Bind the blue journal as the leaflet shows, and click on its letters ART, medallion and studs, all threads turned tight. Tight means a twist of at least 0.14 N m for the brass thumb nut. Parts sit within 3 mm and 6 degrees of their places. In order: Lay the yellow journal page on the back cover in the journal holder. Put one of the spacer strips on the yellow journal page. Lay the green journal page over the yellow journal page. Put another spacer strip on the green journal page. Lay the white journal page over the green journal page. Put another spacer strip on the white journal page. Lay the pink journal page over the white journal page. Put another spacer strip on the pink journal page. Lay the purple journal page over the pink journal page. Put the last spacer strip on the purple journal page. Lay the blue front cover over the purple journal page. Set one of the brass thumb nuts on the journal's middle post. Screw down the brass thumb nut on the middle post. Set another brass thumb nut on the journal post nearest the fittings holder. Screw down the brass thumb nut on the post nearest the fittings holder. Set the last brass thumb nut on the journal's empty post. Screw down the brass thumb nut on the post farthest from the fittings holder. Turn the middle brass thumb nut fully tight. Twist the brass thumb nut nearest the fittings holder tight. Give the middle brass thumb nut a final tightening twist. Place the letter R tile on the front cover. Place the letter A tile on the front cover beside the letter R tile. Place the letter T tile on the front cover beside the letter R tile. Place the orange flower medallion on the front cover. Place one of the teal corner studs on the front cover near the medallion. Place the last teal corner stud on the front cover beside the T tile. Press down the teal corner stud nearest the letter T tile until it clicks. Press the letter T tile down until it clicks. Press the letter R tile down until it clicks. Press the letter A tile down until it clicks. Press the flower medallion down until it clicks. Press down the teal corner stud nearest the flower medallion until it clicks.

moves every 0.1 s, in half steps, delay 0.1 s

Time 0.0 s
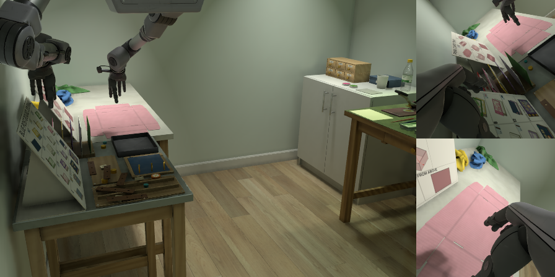C519 R393608700500600500466500594096t515488623i526605624m505606625r484606622l460602603e459512640 L369582578500600500534500406096t515512623i526395624m505394625r484394622l460398603e391523476

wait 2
R498500503502500504500
R493500510507502507500
R491498516511502513500
R486496520512502518500
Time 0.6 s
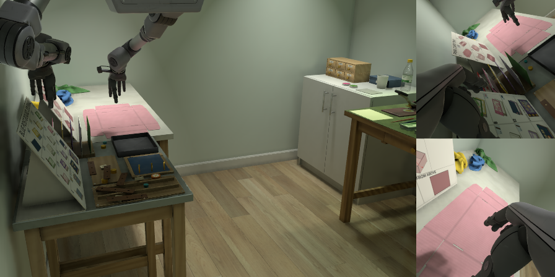C519 R392608701496600503466496594096t515488623i526605624m505606625r484606622l460602603e459513640 L369582578500600500534500406096t515512623i526395624m505394625r484394622l460398603e391523476

R483492527515502523500
R481492526519502528500
R478486524520500534500
R474482519519496538500
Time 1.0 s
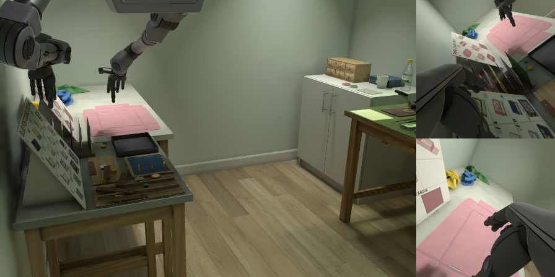C519 R387606708474595517471475592096t515488623i526605624m505606625r484606622l460602603e461518638 L369582578500600500534500406096t515512623i526395624m505394625r484394622l460398603e391523476

R474476513519492543500
R478474504519486546500
R483466500518482547500e523544477
R494458498519476546500e527546475
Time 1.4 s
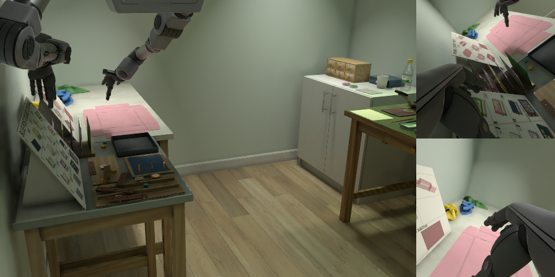C519 R381600710447581525474456586096t515488623i526605624m505606625r484606622l460602603e466527634 L369582578500600500534500406096t515512623i526395624m505394625r484394622l460398603e391523476

R512446501525470540500e537550472
R537440507530468531500
R554440507532468520500
R563444498532466510500
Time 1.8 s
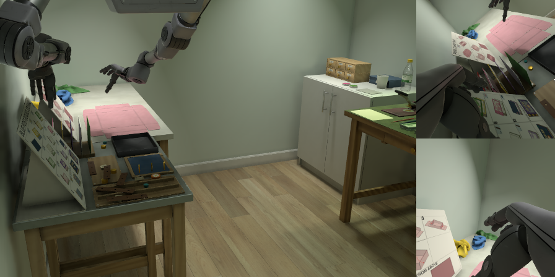C519 R384588710423559523470434569096t515488623i526605624m505606625r484606622l460602603e475537628 L369582578500600500534500406096t515512623i526395624m505394625r484394622l460398603e391523476

R572452485530464502500
R577462471529462494500
R583474459525462486500
R588486452519464479500
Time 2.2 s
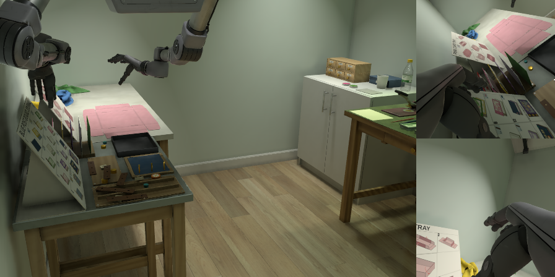C519 R402578704419557512451422539096t515488623i526605624m505606625r484606622l460602603e487547621 L369582578500600500534500406096t515512623i526395624m505394625r484394622l460398603e391523476

R594494447515466472500
R599500443512468466500
R603504441509472460500
R607504443504476456500
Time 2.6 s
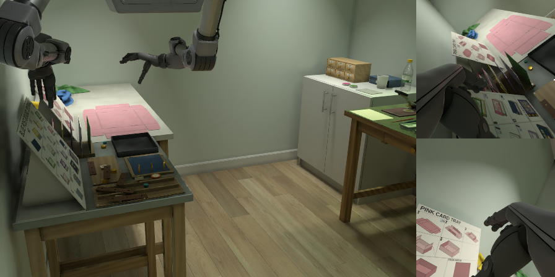C519 R424579691434575501426435518096t515488623i526605624m505606625r484606622l460602603e499553613 L369582578500600500534500406096t515512623i526395624m505394625r484394622l460398603e391523476

R610502446501482454500
R609502447501488454500
R605498449501492454500
R600492453500496456500
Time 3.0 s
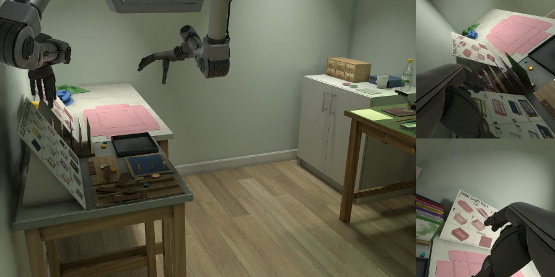C519 R446580680460592496409461510096t515488623i526605624m505606625r484606622l460602603e510556605 L369582578500600500534500406096t515512623i526395624m505394625r484394622l460398603e391523476

R595488457500500458500
R585486460499502463500
R575484463499504467500
R568482467498506472500
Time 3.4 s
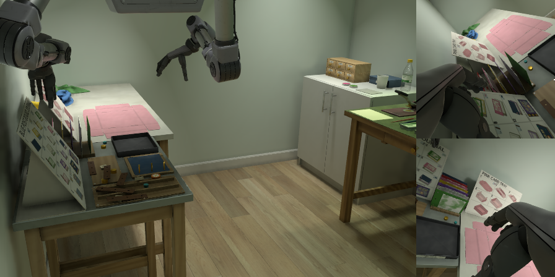C519 R467577671489599496401490511096t515488623i526605624m505606625r484606622l460602603e518557599 L369582578500600500534500406096t515512623i526395624m505394625r484394622l460398603e391523476

R557484472499506474500
R545484478499504480500
R533488482500504486500
R524492487500504490500
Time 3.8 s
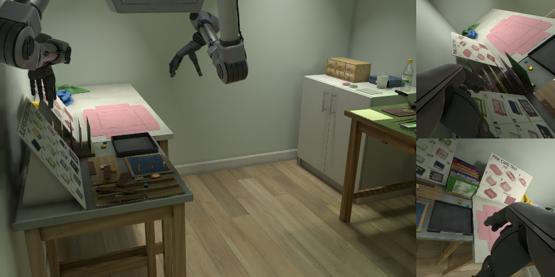C519 R480574665507600496402507516096t515488623i526605624m505606625r484606622l460602603e523557596 L369582578500600500534500406096t515512623i526395624m505394625r484394622l460398603e391523476

R512496494499502494500
hold
hold
hold
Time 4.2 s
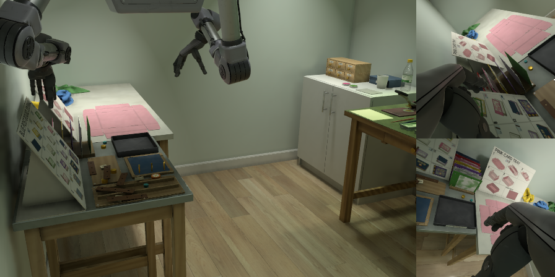C519 R482573664510599495402511517096t515488623i526605624m505606625r484606622l460602603e523557596 L369582578500600500534500406096t515512623i526395624m505394625r484394622l460398603e391523476

hold
Rr500498500
Rr502475500l502490504
Rr505445484l508461504
Rr504442458l512440482
Rr502464447l510450455
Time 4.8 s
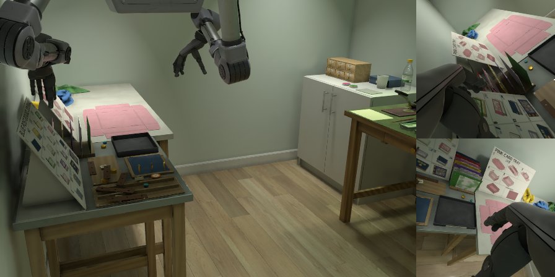C519 R482573664510599495402511517096t515488623i526605624m505606625r488562614l466574609e523557596 L369582578500600500534500406096t515512623i526395624m505394625r484394622l460398603e391523476

Rr500488466l504478458
Rr500498488
Rr500500495l500500494
Rl500500496
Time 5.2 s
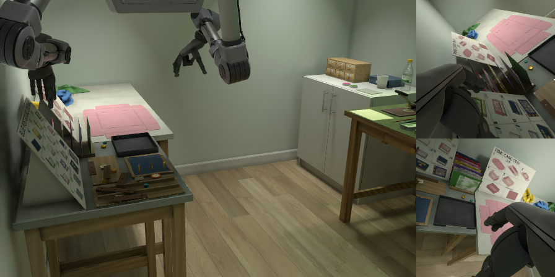C519 R482573664510599496402511517096t515488623i526605624m505606625r489539569l473537563e523557596 L369582578500600500534500406096t515512623i526395624m505394625r484394622l460398603e391523476

B499498505
B498496512
Rl500500499 B497493520
B496490528
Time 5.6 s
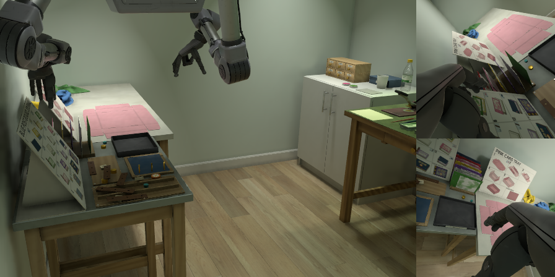C519 R481573664510599496402511515096t515488623i526605624m505606625r489540566l473538560e523557598 L370582576500600500537500407096t515512623i526395624m505394625r484394622l460398603e396523473

B495487536
B495485542
B494483549
B493480557
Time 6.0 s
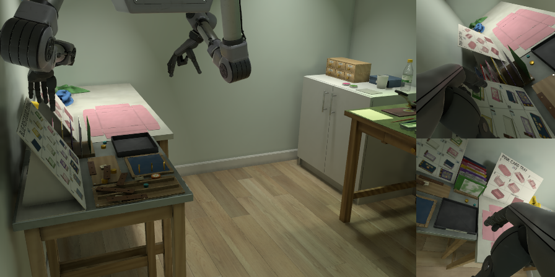C519 R474573666511599497401511504096t515488623i526605624m505606625r489540566l473537560e524557605 L374581566500600500547500412096t515512623i526395624m505394625r484394622l460398603e413523466

B492478562
B491476567
B491475570
B491473574
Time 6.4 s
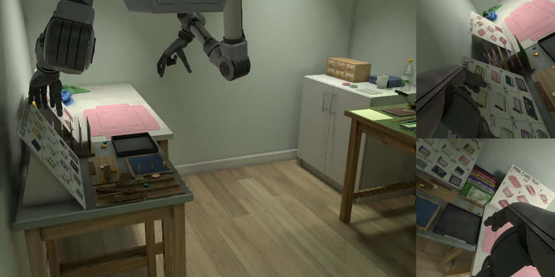C519 R462573666511599499402511482096t515488623i526605624m505606625r489540566l473537560e524557617 L386582547500600500565500424096t515512623i526395624m505394625r484394622l460398603e442523459

R500498500 B490471579
B490471580
B490471581
B490471583
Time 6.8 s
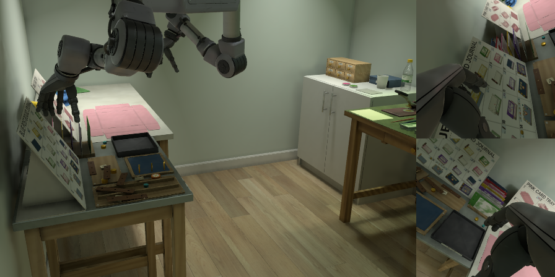C519 R450573664511599502408511462096t515488623i526605624m505606625r489540566l473537560e520557631 L401582532500600500580500440096t515512623i526395624m505394625r484394622l460398603e479523458

B490470584
B490470583
B490471581
B490472579
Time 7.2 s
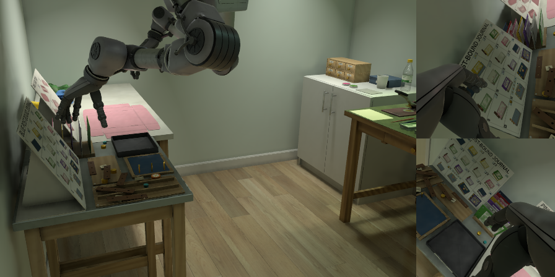C519 R435573658510599505423511437096t515488623i526605624m505606625r489540566l473537560e512557644 L425582517500600500593500464096t515512623i526395624m505394625r484394622l460398603e517523466

B491473574
B492475570
B492477566
B492478561
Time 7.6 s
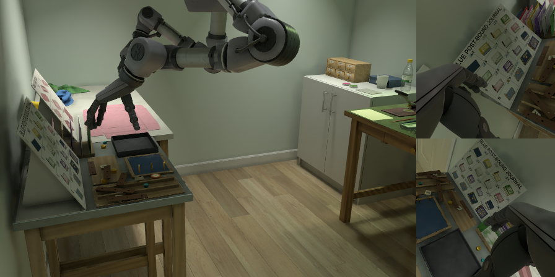C519 R426573652509599507436511424096t515488623i526605624m505606625r489540566l473537560e503557654 L443582511500600500599500483096t515512623i526395624m505394625r484394622l460398603e546523481

B493480555
B493483549
B494485543
B495487536
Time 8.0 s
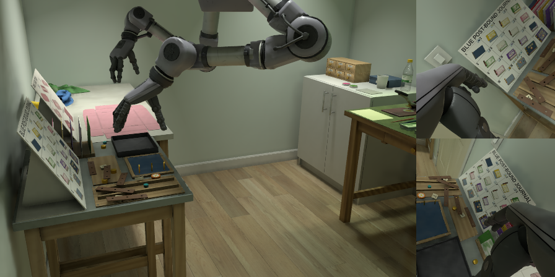C519 R419573645508599508450511414096t515488623i526605624m505606625r489540566l473537560e496557660 L459582509500600500600500499096t515512623i526395624m505394625r484394622l460398603e565523495

B496490529
B497493521
B498496513
hold
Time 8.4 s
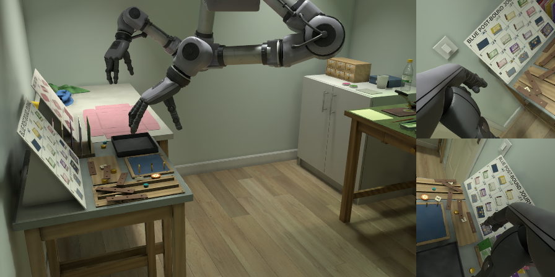C519 R417573641507599509457511411096t515488623i526605624m505606625r489540566l473537560e493557662 L468582509500600500600500508096t515512623i526395624m505394625r484394622l460398603e573523503

hold
hold
hold
R490506500500504500500t500502501i500499501m500498500
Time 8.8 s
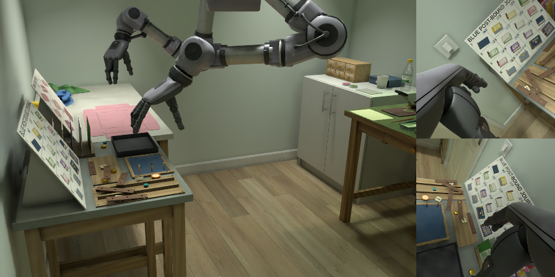C519 R416573641507599508457511411096t515488623i526605624m505606625r489540566l473537560e493557662 L468582509500600500600500508096t515512623i526395624m505394625r484394622l460398603e573523503

R477512501499508502500t500505501i500495501m500495500
R464516502498512503500t500508501i499492501m500492500
R459518503498514503500t500509501i499492500m500490500
R456520500498516503500t500510500i500495498m500489500
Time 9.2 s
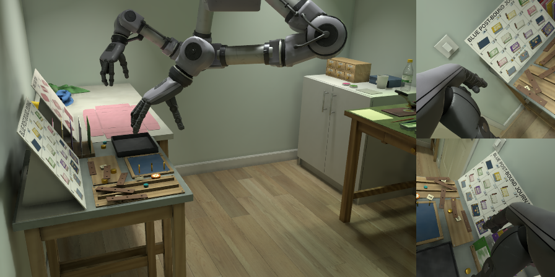C519 R408577641506600506448508415082t515498625i525594627m505596625r489540566l473537560e490557660 L468582509500600500600500508096t515512623i526395624m505394625r484394622l460398603e573523503

R454520502499516504500t500510500i500497498m500489500
R457520502499516504500t500511500i500496499m500489500
R456520503499516504500t500511500i499493500m500489500
R457520502499516502500t500511500i499490500m500489500
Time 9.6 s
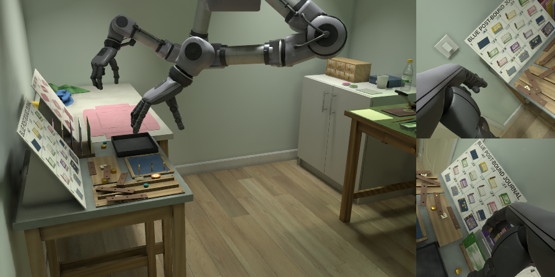C519 R399581641505600505438507422058t515511625i524587625m505582625r489540566l473537560e486557657 L468582509500600500600500508096t515512623i526395624m505394625r484394622l460398603e573523503

R454520502498516503500t500510500i499489500m500490500
R454520502499516504500t500510500i499489500m500490500
R457520502499514504500t500509500i499489500m500489500
R457520502498514503500t500509500i499490500m500489500
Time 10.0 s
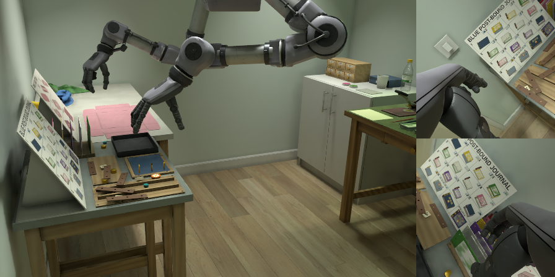C519 R390585642503600503430504428036t515522625i523574625m505570625r489540566l473537560e481556655 L468582509500600500600500508096t515512623i526395624m505394625r484394622l460398603e573523503

R457520502498516503500t500510500i499490500m500495500
R457520502499516504500t500503500i499495500m500495500
R456520500499516504500t500504500i499494500
R456520503499516504500t500505499i500497499m500497499
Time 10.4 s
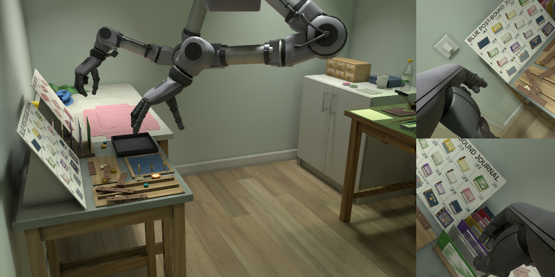C519 R379590642501600501421502438018t515530625i522564626m505562625r489540566l473537560e475555652 L468582509500600500600500508096t515512623i526395624m505394625r484394622l460398603e573523503

R456520503499516504500t501519494i499490497m500491496r500501498l500500498
R457520502498516503500t500501500i500498500m500501500r500501500l500501500
R456520500498516503500t500505498i500497499m500497499r500500499l500500499
R457520502499516504500t499492503i500503502m500504502r500499501l500500501
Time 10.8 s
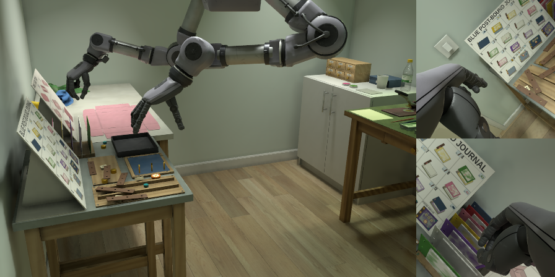C519 R369595642499600499414499448006t515538622i522559624m505559624r489540565l473538559e470553650 L468582509500600500600500508096t515512623i526395624m505394625r484394622l460398603e573523503

R457520502499514504500i500502501
R457520502499516504500r500500501
R457518502499516504500
R457520502498516503500
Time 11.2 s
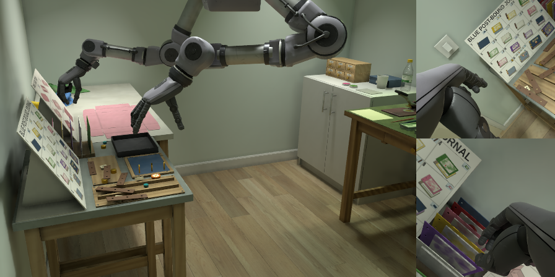C519 R361599643497600499410497457013t515533625i522561625m505561625r489540566l473538559e463550647 L468582509500600500600500508096t515512623i526395624m505394625r484394622l460398603e573523503

R457520502498514503500
R467514501500510503500
R483508500500506503500
R493504500
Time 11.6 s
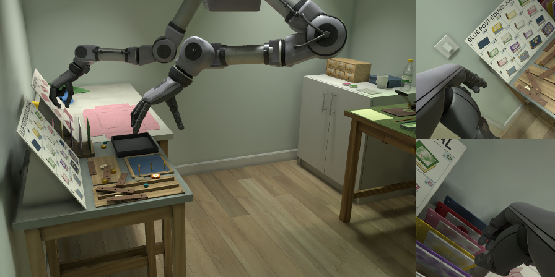C519 R354602643495600498407495465014t515533625i522561625m505561625r489540566l473538559e458547646 L468582509500600500600500508096t515512623i526395624m505394625r484394622l460398603e573523503

R500502500500502500500
hold
hold
R496526499
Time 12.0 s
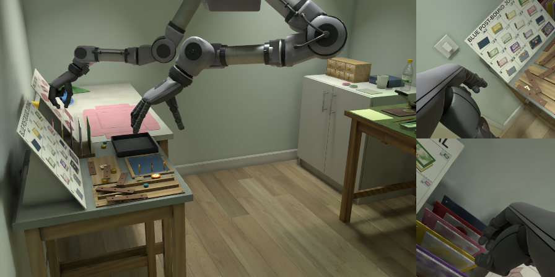C519 R353603643495600498406494465014t515533625i522561625m505561625r489540566l473538559e458547646 L468582509500600500600500508096t515512623i526395624m505394625r484394622l460398603e573523503

R492550497
R492560494
R492554497
R496548499
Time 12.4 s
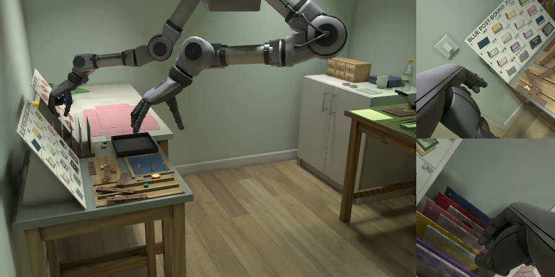C519 R352615642495600498406495465014t515533625i522561625m505561625r489540566l473538559e453545645 L468582509500600500600500508096t515512623i526395624m505394625r484394622l460398603e573523503

R498540499
R498528499
R498518499
R500508500
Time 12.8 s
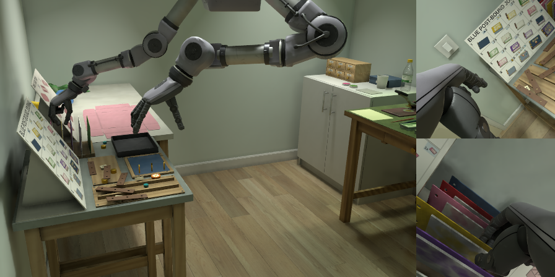C519 R351621642495600498406495465013t515533625i522561625m505561625r489540566l473538559e449542644 L468582509500600500600500508096t515512623i526395624m505394625r484394622l460398603e573523503

Rt500499500
hold
Rt500505500i500496500m500497500
Rt500506500i500495500m500495500
Ri499495500m500495500
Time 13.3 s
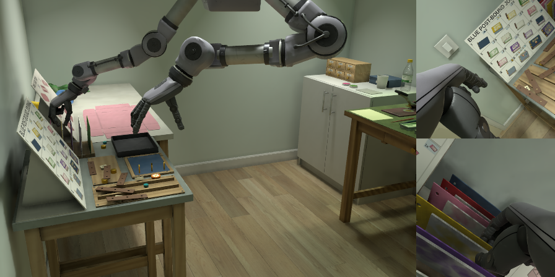C519 R352621642495600498406495465007t515537625i521558626m505559625r489540566l473538559e449542644 L468582509500600500600500508096t515512623i526395624m505394625r484394622l460398603e573523503

Rt500505500i499494500m500495500
Rt500505500i499494500m500495500
Rt501505498i500497499m500498499
Rt502515493i500494496m500494496r500500497l500500498
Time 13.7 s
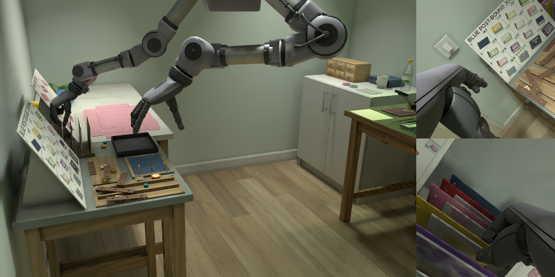C519 R352621642495600498406495465001t515539625i521555626m505555626r489540566l473538559e449542644 L468582509500600500600500508096t515512623i526395624m505394625r484394622l460398603e573523503

Rt503524489i499490495m500490494
Rt503525489i499488495m500489494r500500497l500500497
Ri499487495r500500497
Rt504523490r500500497l500500498
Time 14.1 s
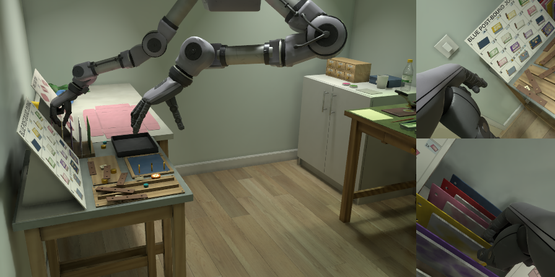C519 R352621642495600498406495465000t514541624i521555625m505555625r489540562l473538556e449542644 L468582509500600500600500508096t515512623i526395624m505394625r484394622l460398603e573523503

Rr500500497l500500498
Rr500500497l500500498
R500494500
R500482500r500501497l500501498
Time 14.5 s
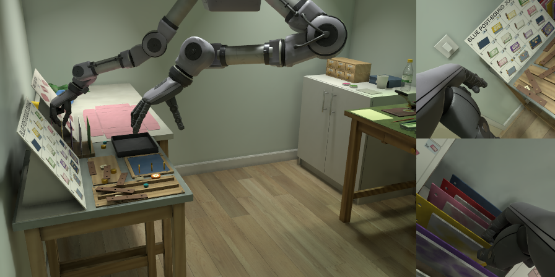C519 R352620642495600498406494465000t514541624i521555625m505555625r489540558l473538554e450542644 L468582509500600500600500508096t515512623i526395624m505394625r484394622l460398603e573523503

R502464501
R503444502
R503426502r500501499l500501498
R503416502
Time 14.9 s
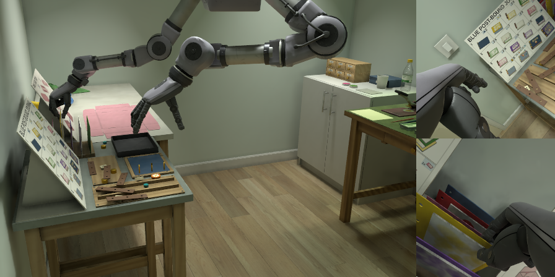C519 R352609642495600498406494465000t515541624i521555625m505555625r488541556l473539552e455546645 L468582509500600500600500508096t515512623i526395624m505394625r484394622l460398603e573523503

R503408502
R504408501
R504422501
R502446501
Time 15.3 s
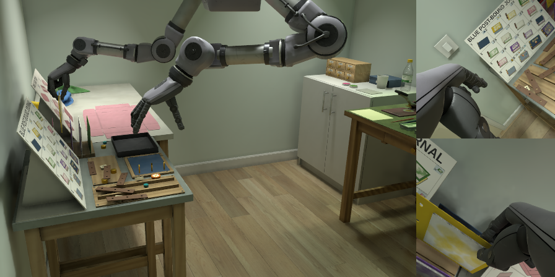C519 R353590642495600498406494465000t515541624i521555625m505555625r488542556l472539551e458547646 L468582509500600500600500508096t515512623i526395624m505394625r484394622l460398603e573523503

R502470501
R500490500
hold
hold
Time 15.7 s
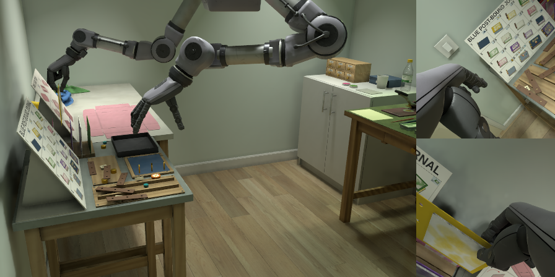C519 R353586642495600498406495465000t515541624i521555625m505555625r488542556l472539551e457547646 L468582509500600500600500508096t515512623i526395624m505394625r484394622l460398603e573523503

hold
R525496510499504492500
R554492521500508483500
R581494531499512474500
R595496536498514469500
